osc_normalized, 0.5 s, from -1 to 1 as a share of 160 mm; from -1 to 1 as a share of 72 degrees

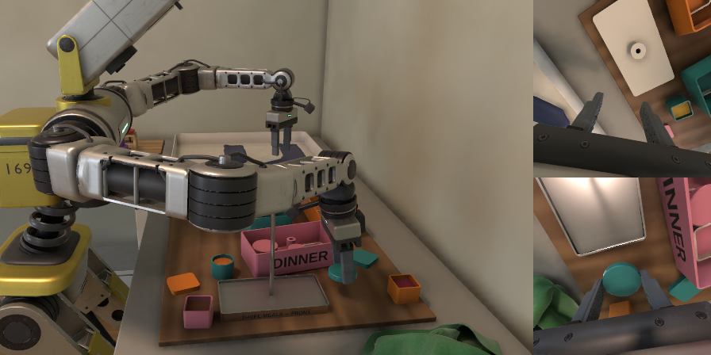R 530 -205 848, 14 0 -99, 2 100 0, 53. L 511 370 924, 0 0 -100, -66 -76 0, 56. Base. Camera 260 -951 1310, 15 93 -34, 99 -15 2

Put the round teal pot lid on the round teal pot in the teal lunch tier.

[-0.470, 0.360, 0.230, 0.000, -0.002, -0.228, 0.21, 0.000, 0.000, 0.000, 0.000, 0.000, 0.000, -0.02, 0.000, 0.000, 0.000]
